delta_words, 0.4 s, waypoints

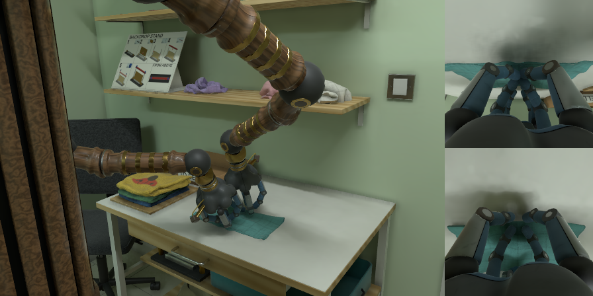R 73 596 1278, 19 95 24, 15 22 -96, 28, tips 0 -25 177, 23 0 177, 1 22 176, -23 -1 176. L -4 595 1180, 30 87 40, -94 35 -5, 5, tips 0 15 171, 9 2 168, 0 -10 169, -9 2 168. Base. Camera 617, -1 28 96, 100 4 0

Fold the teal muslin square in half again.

R down 1 near 1 tipaway 0 close 7t500505498i493500498m500493498r506500498 L near 1 open 16t500507506i508498507m500493506r493498507 B500500500
